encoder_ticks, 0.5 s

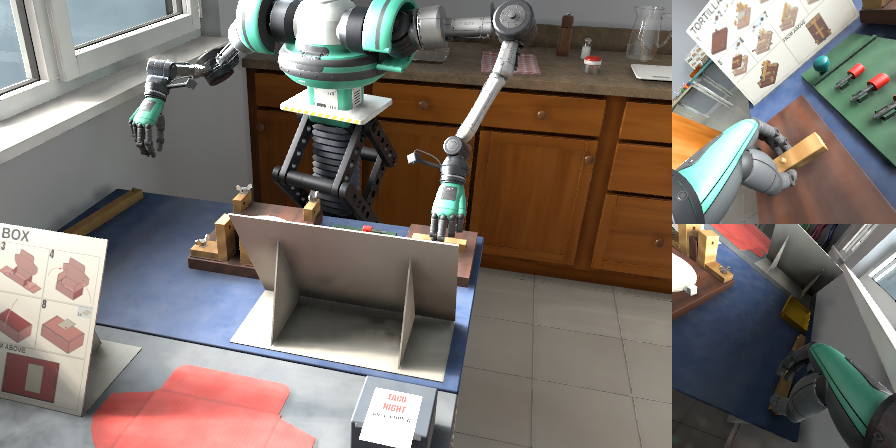R joints -18 49 18 128 50 -69 7, 398 -331 907, 0 0 -100, 98 20 0, 28, tips 15 25 125, 24 68 125, 6 68 125, -10 41 66, -21 39 60. L joints 44 107 -95 121 -4 -23 104, 282 471 795, 0 1 -100, -97 -25 0, 25, tips 15 -27 125, 23 -66 126, 6 -69 126, -10 -40 66, -22 -40 59. Torso joints 292. Base. Camera 1572 940 1542, -76 -45 -46, -51 86 0
1843,2608,2254,3510,2616,1268,2133,28,15,25,125,24,68,125,6,68,125,-10,41,66,-21,39,60,2547,3271,965,3429,1997,1786,3235,25,15,-27,125,23,-66,126,6,-69,126,-10,-40,66,-22,-40,59,292,0,0,2048

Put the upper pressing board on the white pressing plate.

1842,2608,2255,3510,2616,1268,2132,28,15,25,125,23,68,125,6,68,125,-10,41,66,-21,39,60,2547,3271,965,3430,1997,1786,3235,5,19,-61,112,21,-47,120,5,-51,119,-10,-40,63,-21,-40,56,292,0,0,2048
